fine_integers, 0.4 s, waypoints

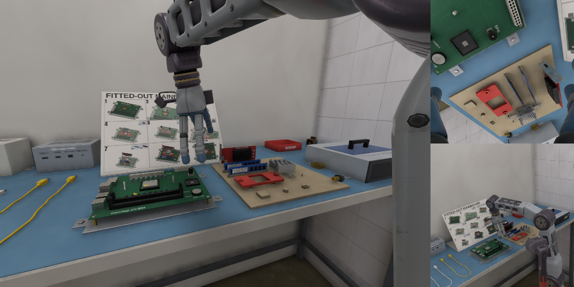R 737 54 115, 15 -21 -97, 89 -40 22, 126, tips 18 -85 140, 18 86 140, -18 86 139, -18 -86 140. Base. Head -19 12. Camera 305 160 214, 92 -32 -22, -32 -95 0
73705,5424,11528,24299,15544,163,12610,1834,-8508,14015,1842,8577,13976,-1842,8616,13930,-1842,-8630,13952,0,0,0,-3293,2167

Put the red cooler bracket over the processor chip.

71270,-772,11062,27424,9125,5841,12610,1835,-7965,14399,1842,7801,14469,-1842,7844,14426,-1842,-7790,14454,-4,19,2,-3294,2178
